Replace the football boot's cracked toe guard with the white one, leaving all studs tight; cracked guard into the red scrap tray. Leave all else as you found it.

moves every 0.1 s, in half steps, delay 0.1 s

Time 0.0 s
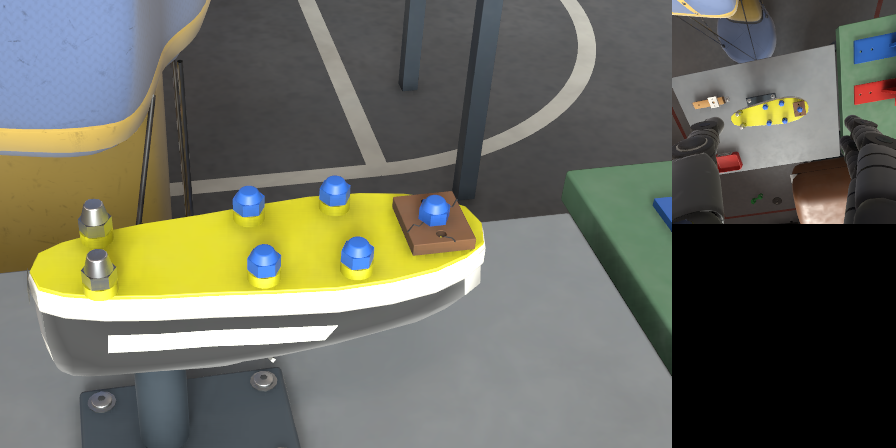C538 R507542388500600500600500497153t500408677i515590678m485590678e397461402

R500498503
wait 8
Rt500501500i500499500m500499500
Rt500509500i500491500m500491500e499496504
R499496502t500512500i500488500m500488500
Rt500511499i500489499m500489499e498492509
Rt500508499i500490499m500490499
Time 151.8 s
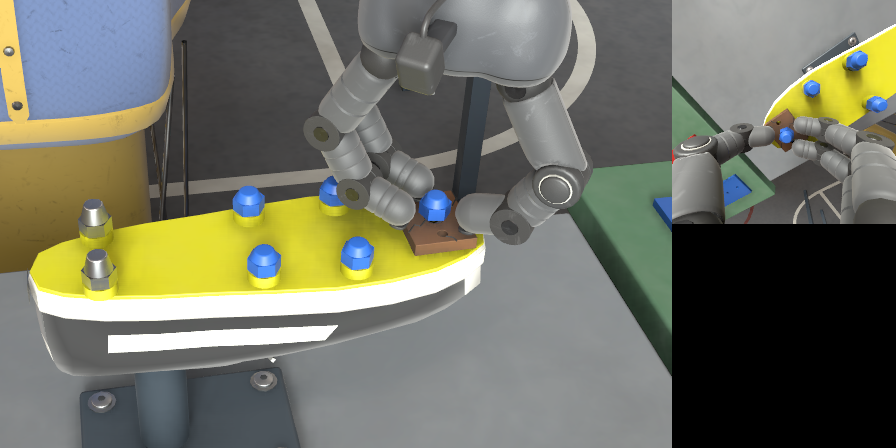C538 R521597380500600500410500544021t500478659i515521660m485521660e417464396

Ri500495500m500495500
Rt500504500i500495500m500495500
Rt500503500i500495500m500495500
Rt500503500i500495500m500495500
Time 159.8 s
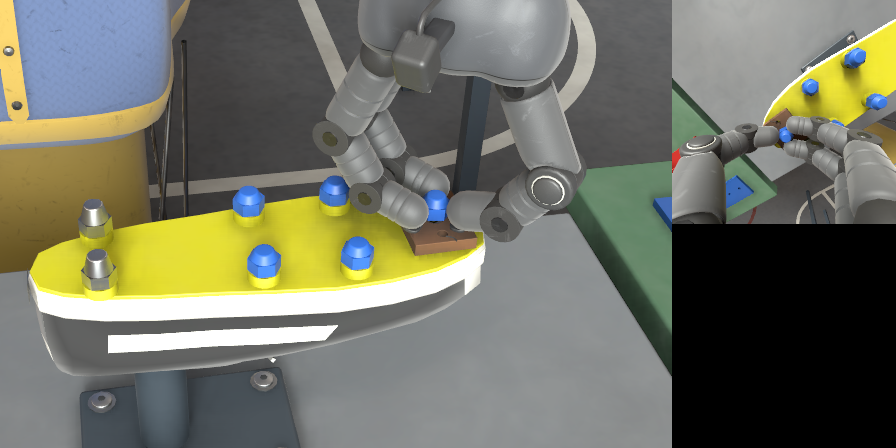C538 R521597381500600500411500545006t500483659i515512660m485510661e417464396

R502498501500496500500t500504498
Rt500501499i500499499m500500499
Rt500497500i500505500m500506500
Rt500494501i500509500m500509500
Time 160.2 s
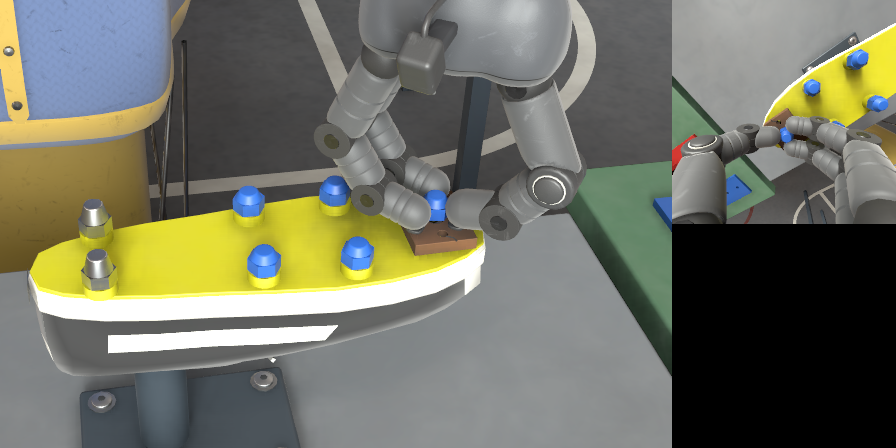C538 R521597381500600500410500543005t500484658i515512660m485512660e417464396

Rt500494501i500509500m500509500
hold
Ri500502500m500502500
hold
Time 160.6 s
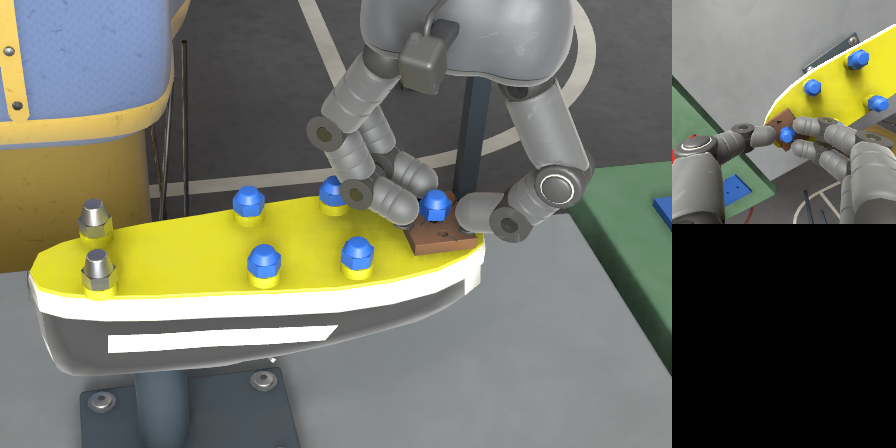C538 R521597381500600500410500543021t500478659i515521660m485521660e417464396

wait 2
R499498502500502500500
R496498502500504500500t500506500i500496500m500496500
R498498503500504500500i500495500m500495500
Rt500506500i500495500m500495500
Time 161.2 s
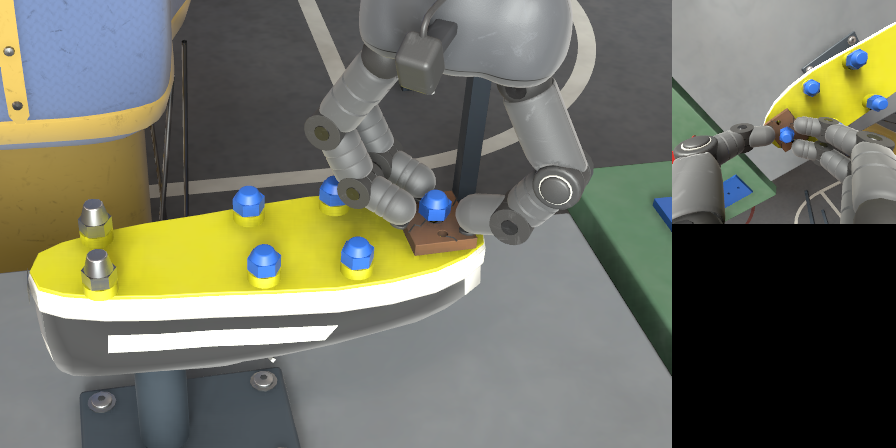C538 R521597381500600500411500545019t500479659i515520660m485520660e416464396

Rt500504500i500495500m500495500
Rt500498500i500495500m500495500
R499498502i500495500m500495500
Ri500495500m500495500
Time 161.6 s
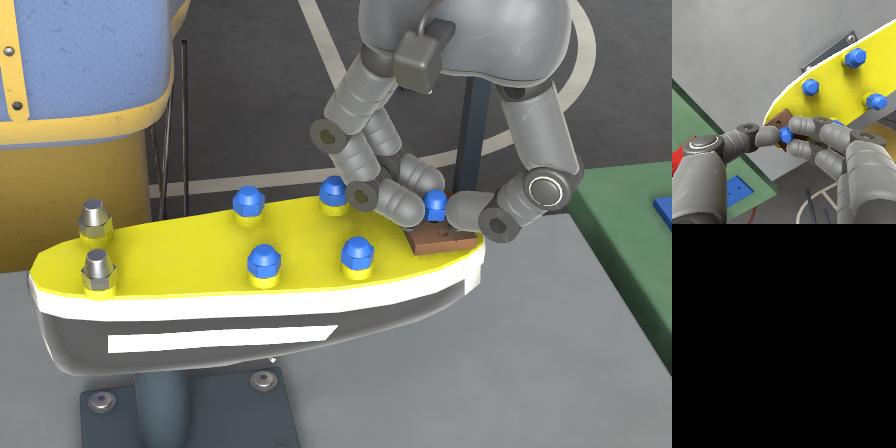C538 R521597381500600500411500546008t500484659i515514660m485514660e416464396

Ri500495500m500494500
Rt500502499i500500499m500499499
R502498501500498500500t500504498i500499499m500499498
R502500501500496500500t500505497i500498498m500498497
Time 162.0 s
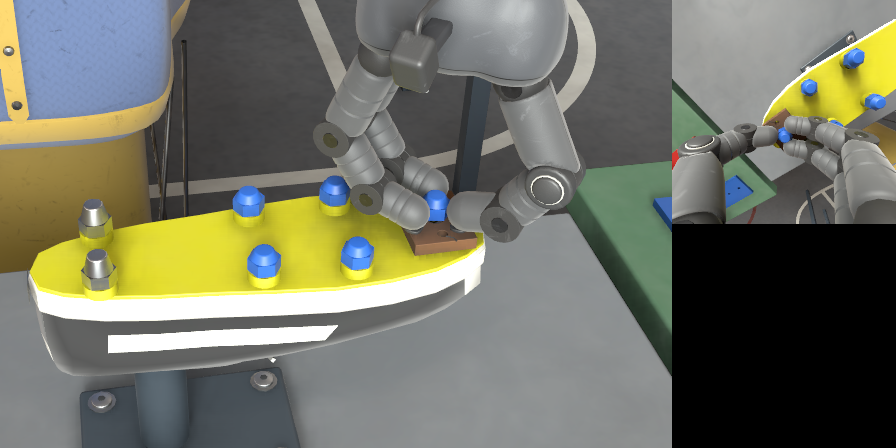C538 R520597381500600500411500545006t500482659i515510660m485511661e416464396

R502498501500496500500t500504498m500497498
Rt500500501i500499500m500499500
Rt500497501i500501500m500501501
Rt500496501i500503501m500502501
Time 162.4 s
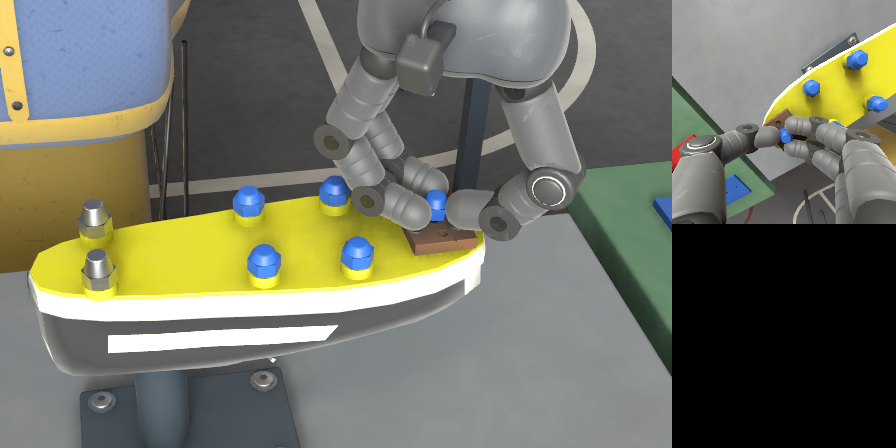C538 R520597381500600500410500543005t500484658i515510660m485511660e416464396

Rt500495500i500504500m500503500
Rt500495500i500505500m500504500
Ri500509500m500510500
Rt500499500i500507500m500510499
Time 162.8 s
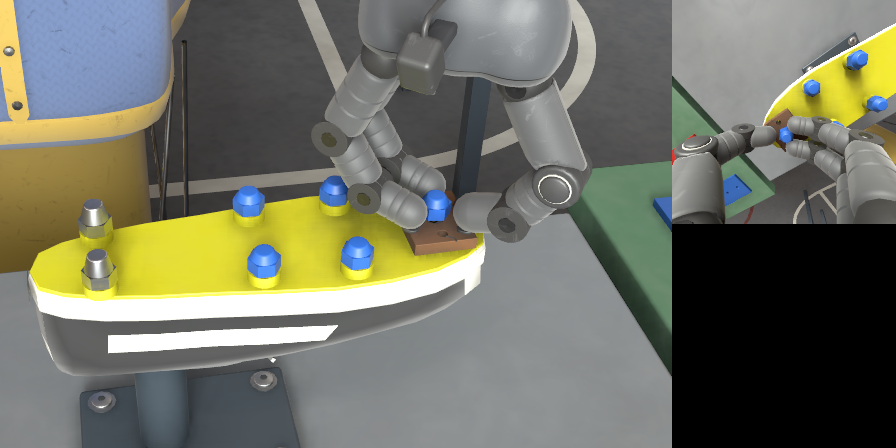C538 R521597381500600500410500543015t500478659i515515660m485515661e417464396

Ri500504500m500505499
Rt500501500
Rm500499500
hold
R499498502500502500500m500499500
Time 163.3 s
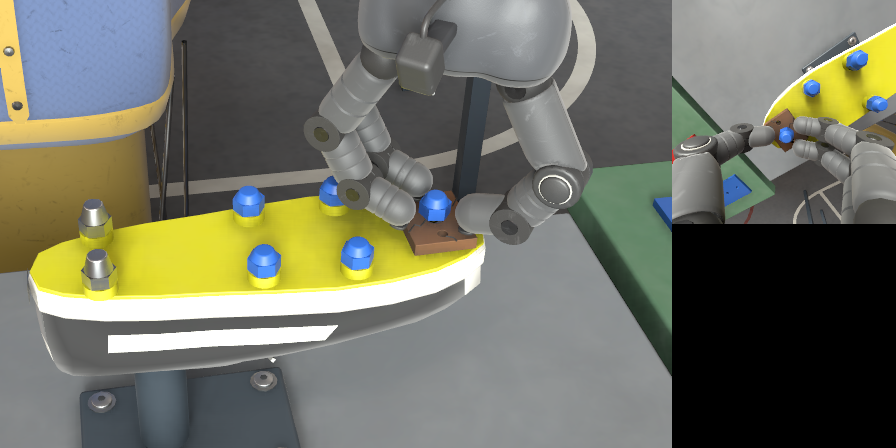C538 R521597381500600500410500543021t500478659i515520660m485521660e417464396

R499498502500504500500t500504500i500496500m500496500
R500498503498504499500t500505500i500495500m500495500
R500498503i500495500m500495500
Rt500504500i500495500m500495500
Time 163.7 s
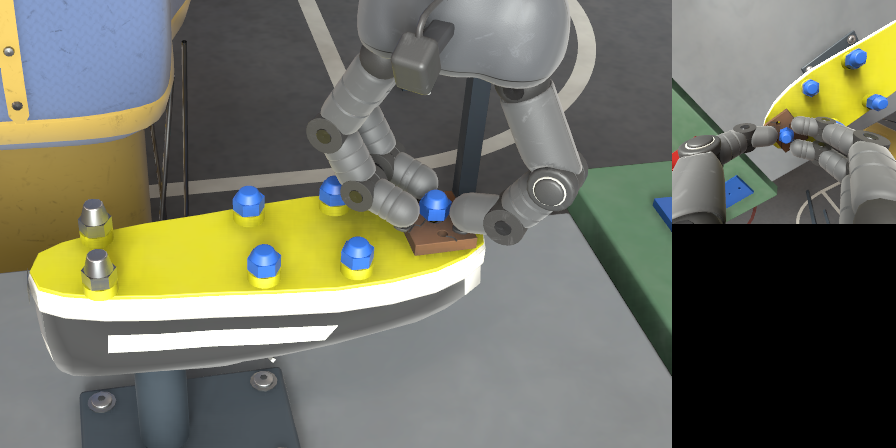C538 R521597381500600500411500546013t500482659i515517660m485518660e416464396

Rt500503500i500495500m500495500
Rt500503500i500495500m500495500
Rt500498500i500495500m500495500
Ri500498500m500495500
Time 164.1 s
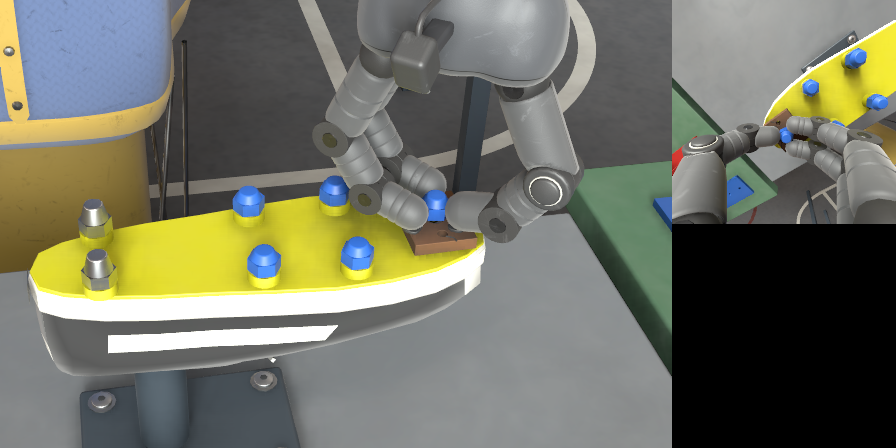C538 R520597381500600500411500546006t500483659i515511661m485512660e416464396

Ri500500499m500495500
R500498503500498500500t500502499i500499499m500499499
R502498501500496500500t500505498i500497498m500498498
R502498501500496500500
Rt500502499i500500499m500500499
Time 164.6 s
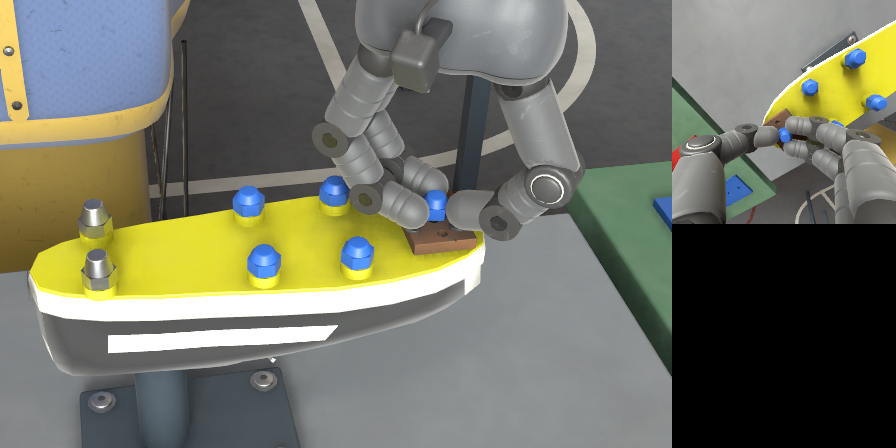C538 R520597381501600500410501544005t500483659i515511660m485511660e416464396

R499498502t500497500i500506500m500506500
Rt500494500i500509500m500509500
Rt500494500i500509500m500509500
hold
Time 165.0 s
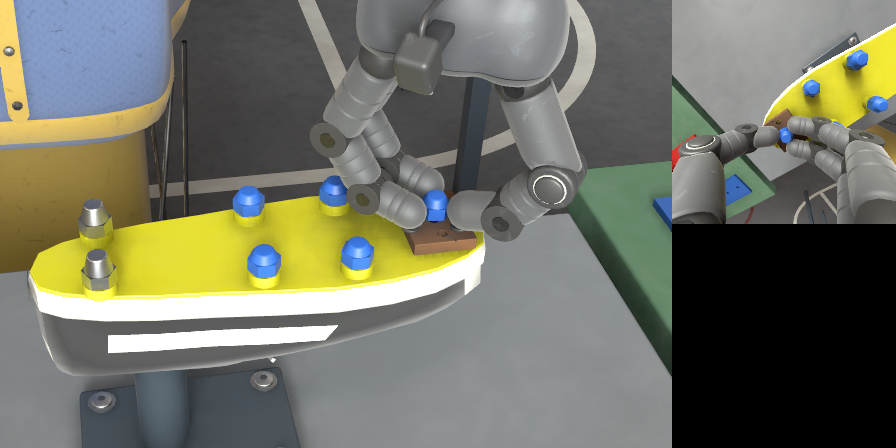C538 R520597381501600500410501543011t500482658i515515660m485516660e416464396

Rm500502500
hold
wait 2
R500498503499502502500
R500498503499504502500t500505500i500496500m500496500
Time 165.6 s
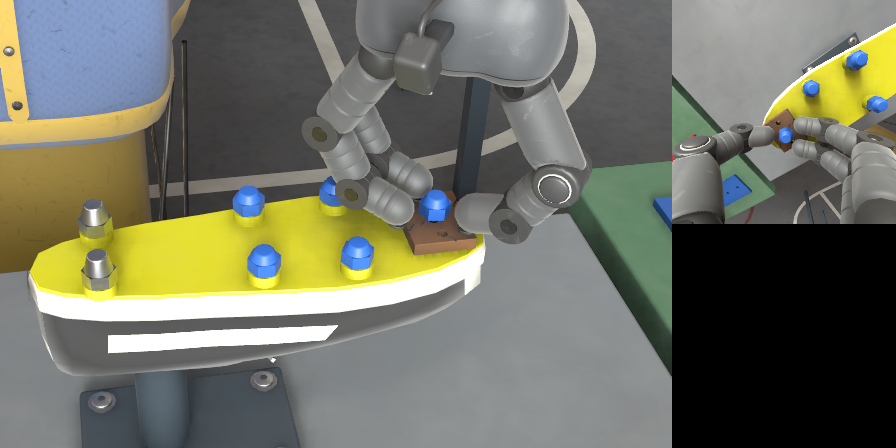C538 R520597381501600500410500543021t500478658i515521660m485521660e416464396

R502498504500504500500t500506500i500495500m500495500
R500498503m500495500
Rt500504500i500495500m500495500
Ri500495500m500495500
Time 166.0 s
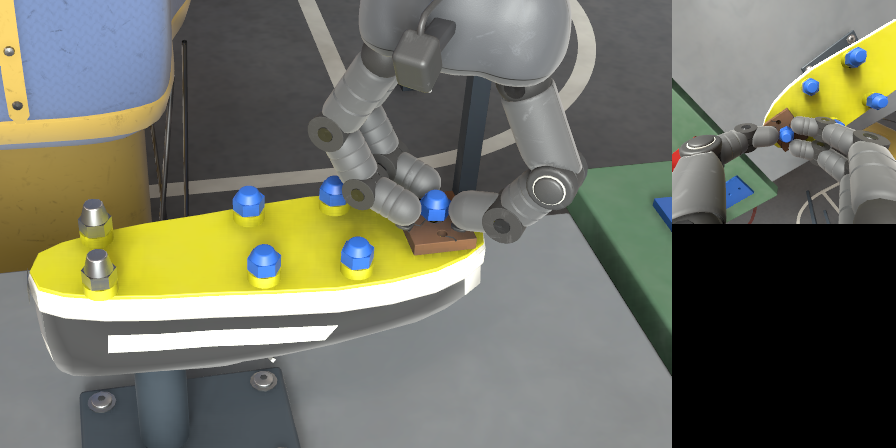C538 R521597381500600500411500546011t500483658i515516660m485516660e416464396

Rt500498500i500495500m500495500
Ri500495500m500495500
Ri500501500m500495500
R502498501500498500500t500501499i500500499m500499499
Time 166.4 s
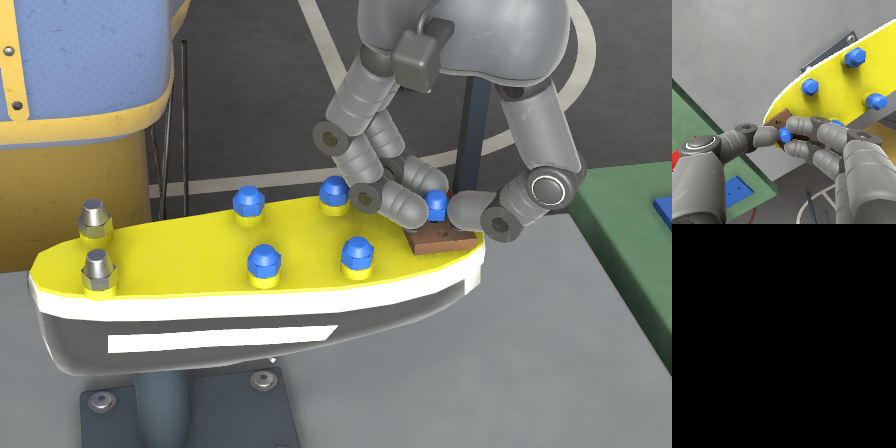C538 R520597381500600500411500546007t500482659i515511660m485511661e416464396

R502498501t500504499i500498499m500499498
R502498501500496500500t500505498i500496498m500497497e503498505
Rt500504498
R499498502500498500500t500501499i500500499m500500499
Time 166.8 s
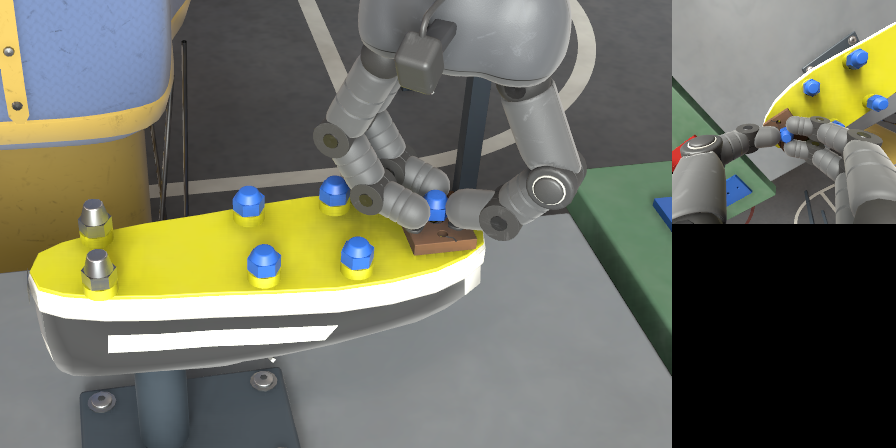C538 R521597381500600500410500544004t500485658i515511660m485511660e417464397

Rt500497500i500505500m500506500
Rt500494501i500509500m500509500
Rt500494501i500509501m500509501
Ri500505501
